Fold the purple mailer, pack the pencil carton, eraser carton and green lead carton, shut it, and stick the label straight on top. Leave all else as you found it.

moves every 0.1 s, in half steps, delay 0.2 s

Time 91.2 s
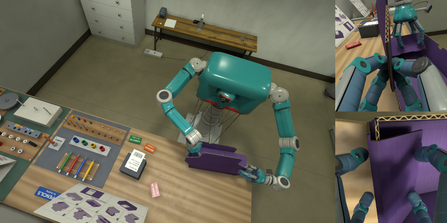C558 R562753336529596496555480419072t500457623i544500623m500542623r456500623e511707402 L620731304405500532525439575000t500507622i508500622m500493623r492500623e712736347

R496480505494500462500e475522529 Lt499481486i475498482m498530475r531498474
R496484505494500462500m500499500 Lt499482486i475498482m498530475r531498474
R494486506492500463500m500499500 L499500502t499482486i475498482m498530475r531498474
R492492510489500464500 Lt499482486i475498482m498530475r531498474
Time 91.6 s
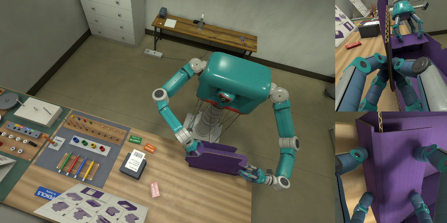C558 R562749336553584491546462420075t500456623i544500623m500545623r456500623e506712408 L620731304405500532525439575000t500506622i508500622m500493623r492500623e712735347

R493494514489498466500 Lt499482487i476498482m498530475r531498474
R493496519488494468500r502500500 Lt499482487i476498482m498530475r531498474
R495498521482494472500 Lt499482487i476498483m498530475r531498474
R496502524478494477500 Lt499482487i476498483m498530475r531498474
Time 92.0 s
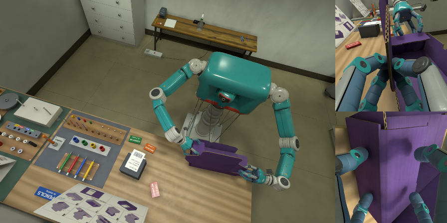C558 R561747339573567486535445424074t500456623i544500623m500544623r455500623e502721416 L620731304405500532525439575000t500507621i508500622m500493623r492500623e712736347

R497506527479494482500 Lt499482487i476498483m498530475r531498474
R499508527477492488500 Lt499482487i476498483m498530475r531498474
R501508528472492494500 Lt499482487i476498483m497530475r531498474
R501510526468494499500r500500499 Lt499482487i476498483m497530475r531498474
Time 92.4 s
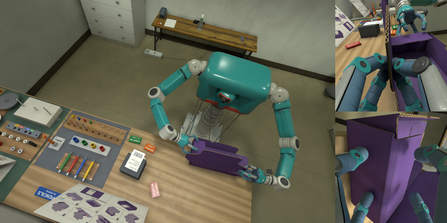C558 R560748343583552481529430435074t500456623i544500623m500544623r456500623e500729425 L620731304405500532525439575000t500507621i508500622m500493623r492500623e712735347

R502512520470498502500r499500500 Lt499482487i476498483m497530475r531498474
R502514511471500503500r499500500 Lt499482487i476498483m497530475r531498474
R502512505474500501500 Lt499482487i476498483m497530475r531498474
R504512501478500503500 Lt499482487i476498483m497530475r531498474
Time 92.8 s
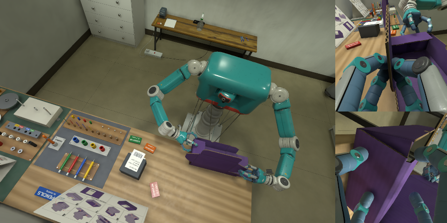C558 R560751348584547473531417454074t500456623i544500623m500544623r456500623e499735433 L620731304405500532525439575000t500507621i508500622m500493623r492500623e712735347

R504510501487500502500e499506510 Lt499482487i476498483m497530475r531498474
Re498502506 Lt499482487i476498483m497530475r531498474
R502508501i496500500r501500500 Lt499482487i476498482m497530474r531498473
Lt499482487i476498482m497530474r531498473
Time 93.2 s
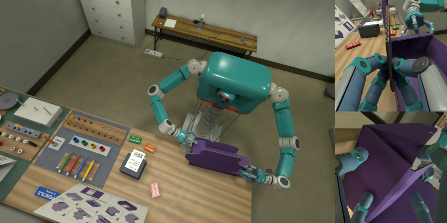C558 R560752348584543466531412465074t500456623i547500623m500544623r455500623e499737436 L620731304405500532525439575000t500507621i508500622m500493623r492500623e712736347

R502506501i494500501 Lt499482487i476498482m497530474r531498473
R504500501501502503500 Lt499482487i476498482m497530474r531498473
R506492502506504502500i493500501 Lt499482487i476498482m497530474r531498473
R507486505506506502500i493500500r502500500 Lt499482487i476498482m497530474r531498473
R509482510504506501500i494500500 Lt499482488i476498483m497530475r531498474
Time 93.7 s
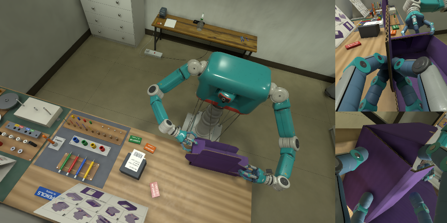C558 R561752348583544466531412463074t500456623i546500624m500544623r455500623e499736436 L620731304405500532525439575000t500507621i508500622m500493623r492500623e712736347

R509486516500504500500i496500499r503500500 Lt499482488i476498483m497530475r531498474
R511494523496504501500i501500500 Lt499482487i476498482m497530474r531498473
R511502523487504502500i504500500 Lt499482487i476498483m497530475r531498474
R510506520480502503500 Lt499482487i476498483m497530475r531498474
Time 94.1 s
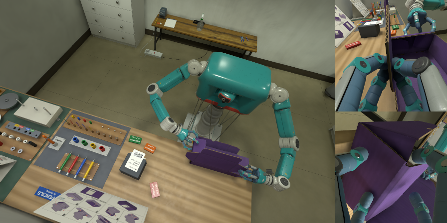C558 R562749351582545464530413460074t500456623i540500623m500544623r456500623e497735439 L620731304405500532525439575000t500507622i508500622m500493623r492500623e712736347

R508512513472504507500 Lt499482487i476498483m497530475r531498474
R507514509468504508500i502500500 Lt499482487i476498483m497530475r531498474
R504514506476502507500i499500500 Lt499482487i476498483m497530475r531498473
Ri494500500 Lt499482487i476498483m497530474r531498473
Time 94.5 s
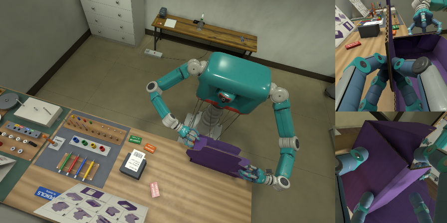C558 R564750354579541454532409474074t500456623i548500623m500544623r457500623e497739446 L620731304405500532525439575000t500507622i508500622m500493623r492500623e712735347

Ri489500500 Lt499482487i476498483m497530474r531498473
Ri487500500 Lt499482487i476498483m497530475r531498473
Rt500495500i490500500m500504500r496500500 Lt499482487i476498483m497530475r531498473
R498502495510500501500t500487500i498500501m500513500r485500500 Lt499482487i476498483m497530474r531498473
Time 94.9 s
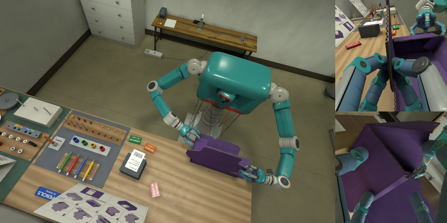C558 R565751355578538451533408480074t500456623i554500623m500544623r457500623e498740448 L621731304405500532525439575000t500507622i508500622m500493623r492500623e712736347

R496496492524500498500t500481500i508500502m500520500r474500499 Lt499482487i476498483m497530474r531498473
R498488493529502497500i511500502r474500498 Lt499482487i476498483m497530474r531498473
R503486497527502497500t500491499i511500500r481500496 Lt499482487i476498483m497530475r531498473
R506488502518502498500i505500499r490500497 Lt499482487i476498483m497530475r531498473
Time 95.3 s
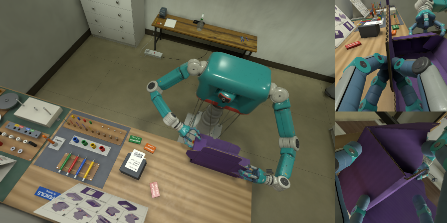C558 R564751354579542455531410470104t500441624i557500624m500559624r438500623e496737444 L620731304405500532525439575000t500507622i508500622m500493623r492500623e712736347

R506492506509502499500t500498500 Lt499482487i476498483m497530475r531498473
R506496508503502499500r500500501 Lt499482487i476498483m497530474r531498473
R506498506498504499500r503500502 Lt499482487i476498483m497530474r531498473
R508500507496504501500r506500503 Lt499482487i476498483m497530475r531498473
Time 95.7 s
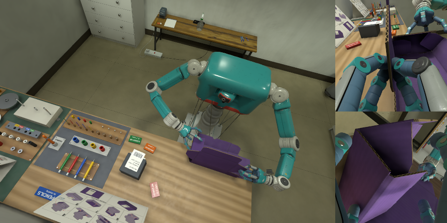C558 R565749354579546459529414459116t500435623i564500624m500564623r424500620e496735443 L620731304405500532525439575000t500507622i508500622m500493623r492500623e712735347

R509500510495504502500r508500502 Lt499482487i476498483m497530475r531498473
R509498510495504502500r509500502 Lt499482487i476498483m497530474r531498473
R510498508496504501500r509500502 Lt499482487i476498483m497530474r531498473
R509498505496504501500r507500501 Lt499482487i476498483m497530474r531498473
